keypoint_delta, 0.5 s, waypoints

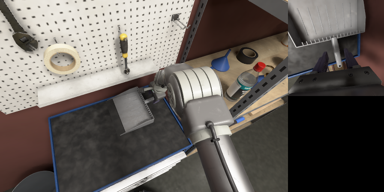R 91 717 478, -10 97 22, -41 -24 88, 51. Camera 1766, 4 83 56, 100 -5 0

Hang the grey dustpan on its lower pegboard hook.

R471544509504500492505505494
